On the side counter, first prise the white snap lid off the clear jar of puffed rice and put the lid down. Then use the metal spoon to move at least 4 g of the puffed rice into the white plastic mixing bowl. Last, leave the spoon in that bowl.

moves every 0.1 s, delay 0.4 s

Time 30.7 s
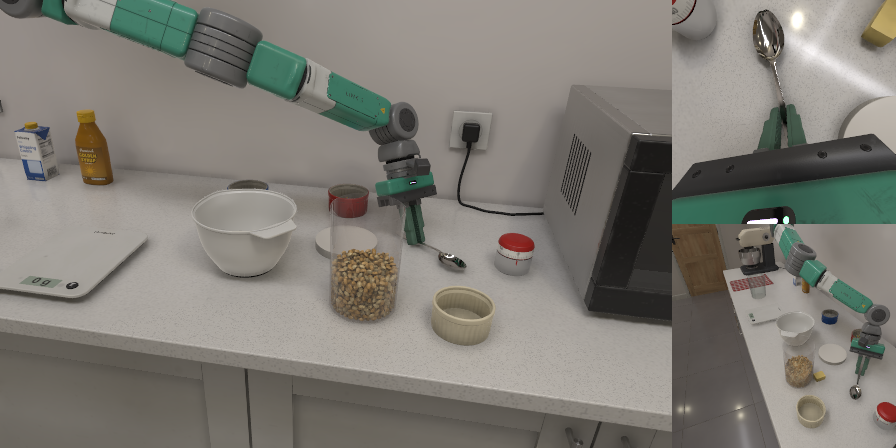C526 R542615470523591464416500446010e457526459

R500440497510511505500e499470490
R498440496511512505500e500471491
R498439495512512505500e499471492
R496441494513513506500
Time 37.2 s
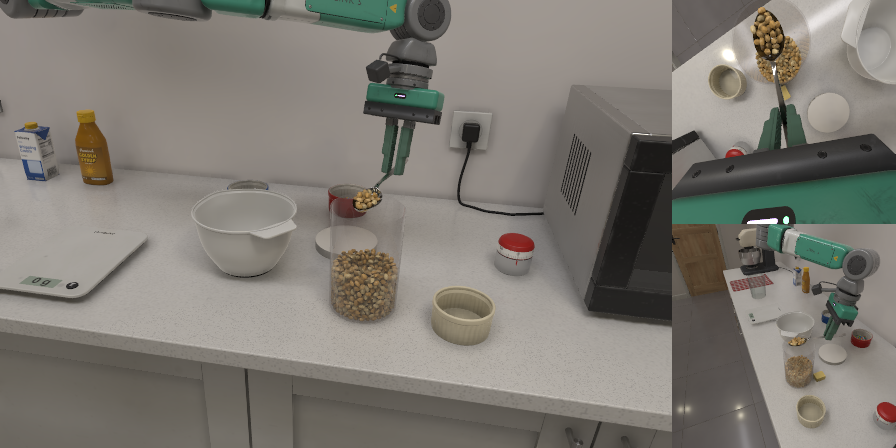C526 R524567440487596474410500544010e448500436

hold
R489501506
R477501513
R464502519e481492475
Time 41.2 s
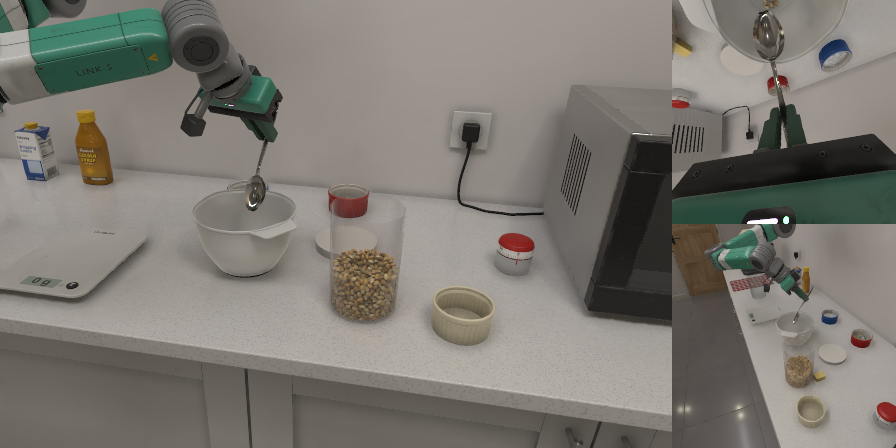C526 R475557456530574560410500544010e374527401

R554493475e547486511
R555498474498501500500e549487515
R555501474e547489518
R547512474501501498500e540501518
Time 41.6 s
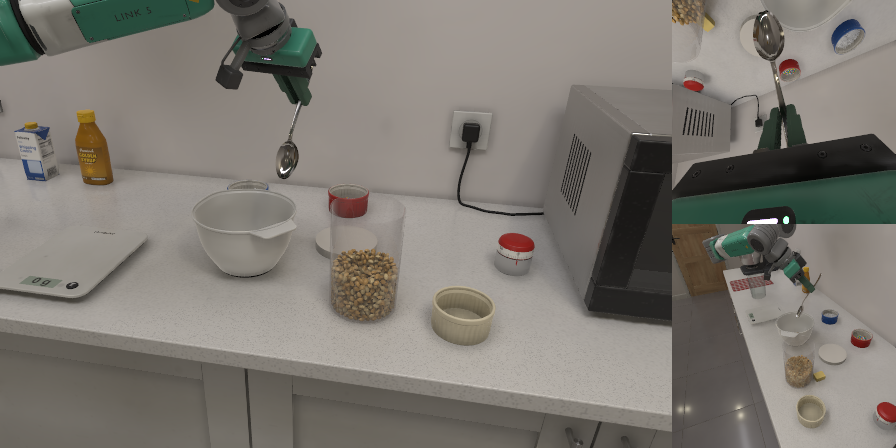C526 R488543451529576559410500544010e391516400

R536526474505501497500e528513516
R518541478509501495500
R504552482511501494500
R494556485511500494500
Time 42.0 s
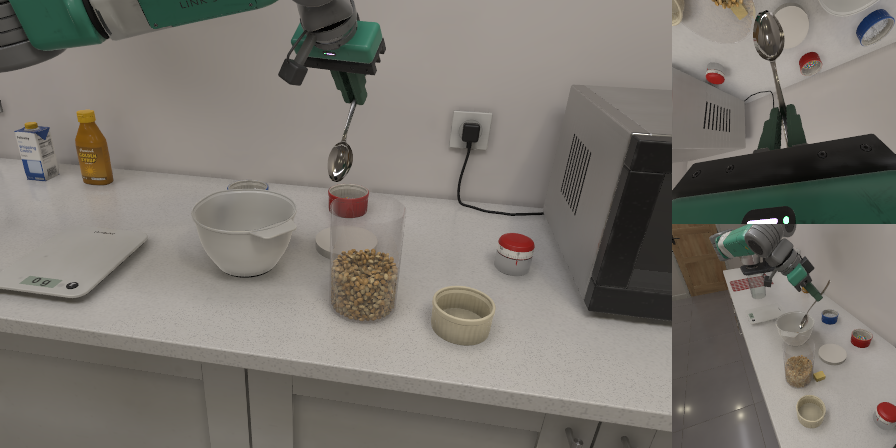C526 R511540440527577558410499544010e410511405

R492555486510500495500e492538507
R494549488506500497500e496528508
R495543490e499519507
R497532493497500502500e501509505
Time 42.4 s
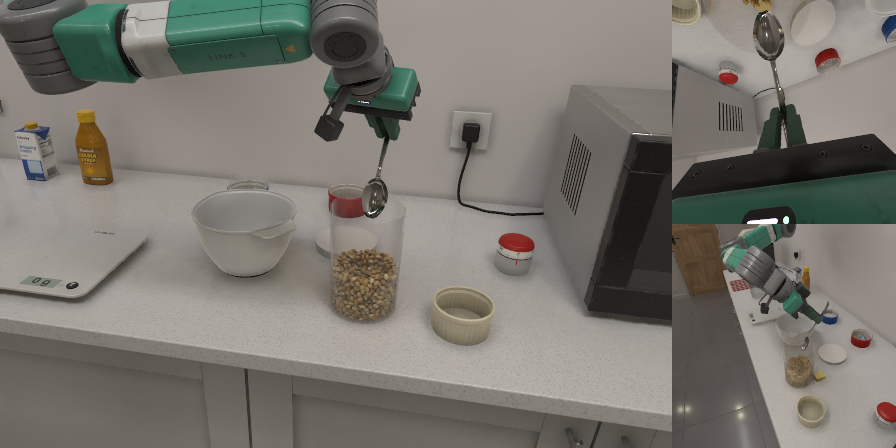C526 R520553432532568565410500544010e417521410

R498522495492500504500e501500501
R499516496489500505500e501495499
R499513497489500505500e501492498
R498509496490500505500
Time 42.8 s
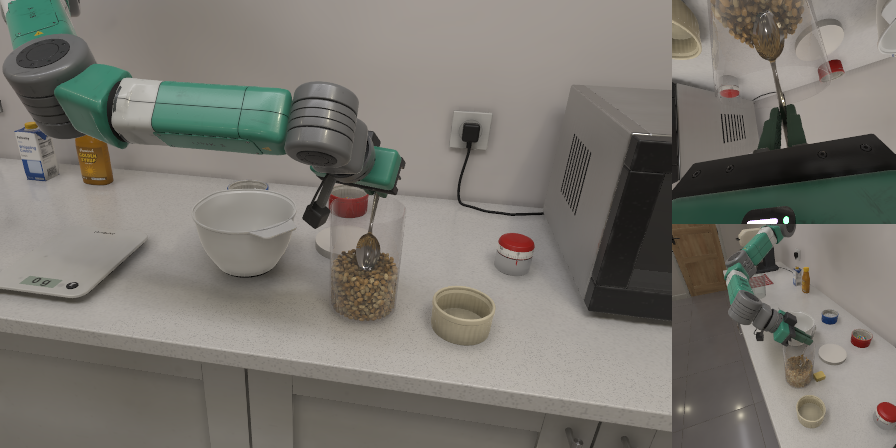C526 R518572427535560572410500544010e415533413

R498505496491500504500
R499501496491500504500
R499498498491500504500
R500493501490500505500
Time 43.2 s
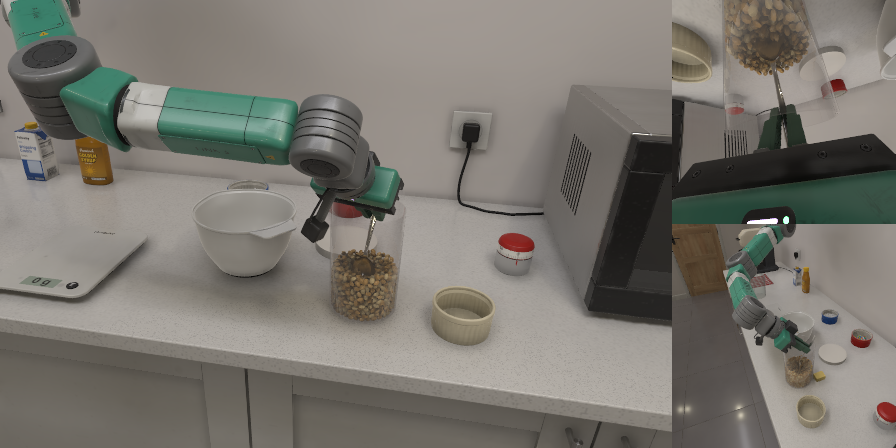C526 R517580426531570564410500544010e416532413

R502489504489500505500
R503486506489500505500
R504485508489500505500
R504486509488500506500e511477502
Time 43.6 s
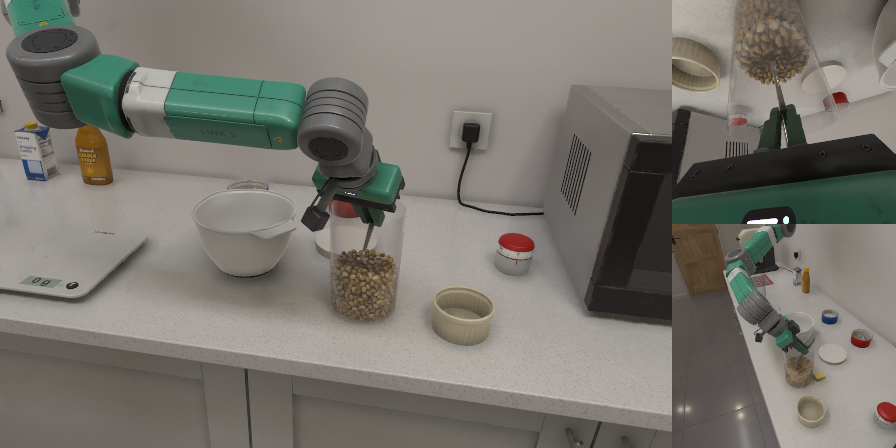C526 R517581424527579555410500544010e417528412

R505489509487500506500e515475504
R505491510486500507500
R505494511485500507500
R505497512484500508500
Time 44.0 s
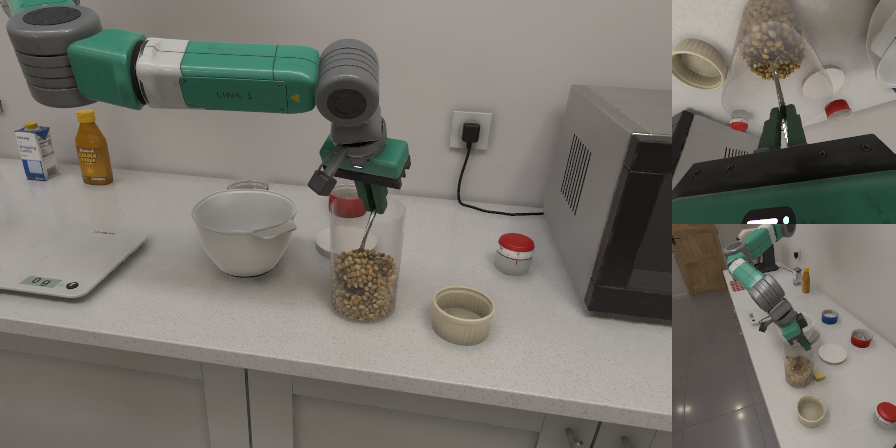C526 R517576426522588543410500544010e419522412

R505499510483500508500
R505499511483500508500
R505499510483500508500
R505499511482500509500e528483526
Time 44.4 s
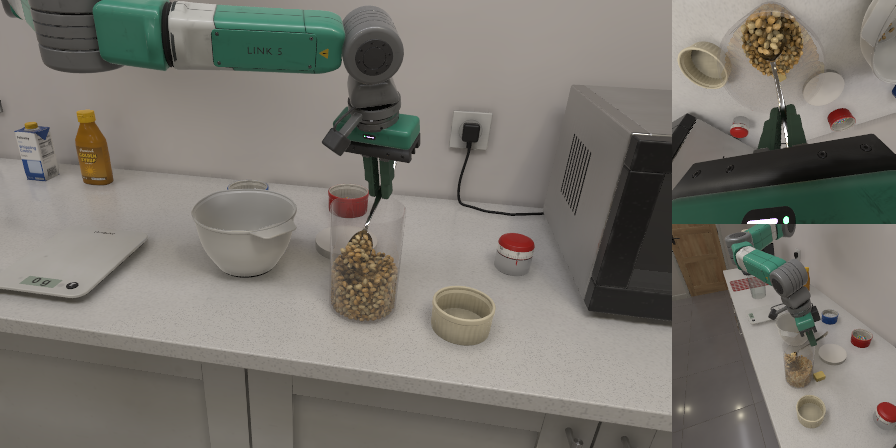C526 R519573430513596526410500544010e425513414

R506499511481500509500e530483531
R506493512481500509500
R505486511482500508500
R504482510486500507500
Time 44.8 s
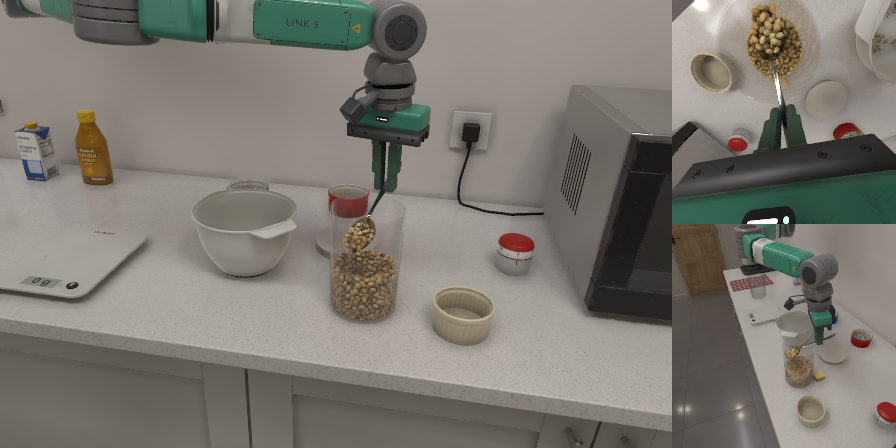C526 R521572434502600504410500544010e435506421

R503484507490500505500
R502490503
hold
R500499500
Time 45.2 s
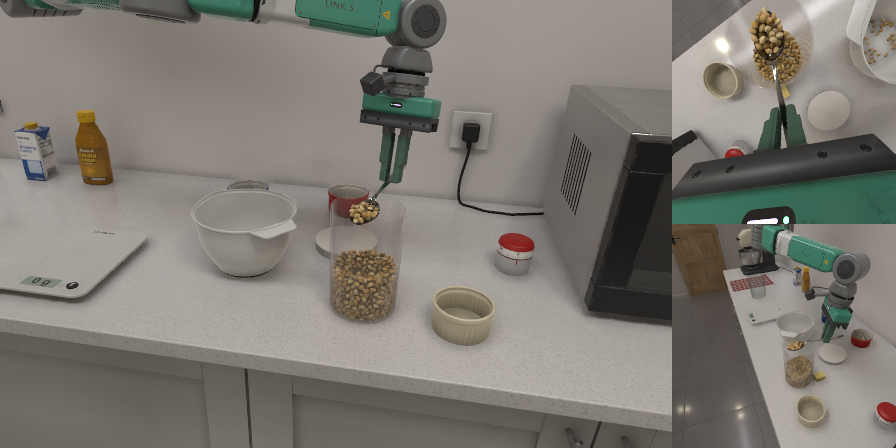C526 R523570439490597479410500545010e446500433

hold
hold
hold
R489501506
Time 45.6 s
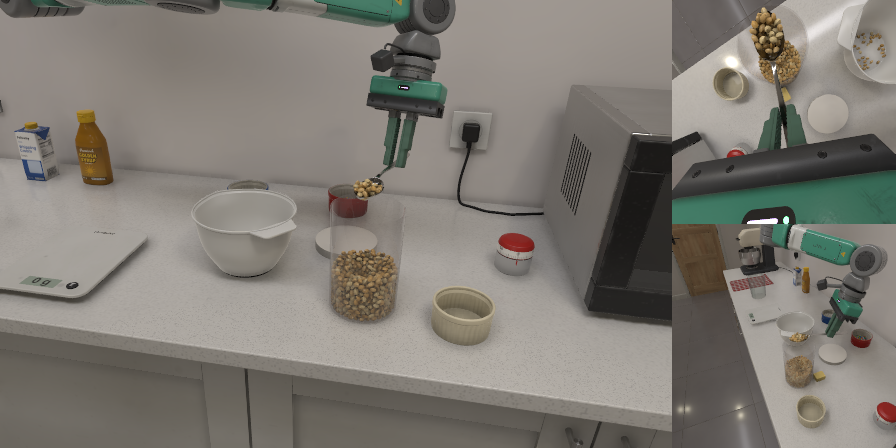C526 R524565440485595471411500545010e449498438

R477502513
R464502520e480491475
R457502524501500500500e479491474
R452503527e478492475
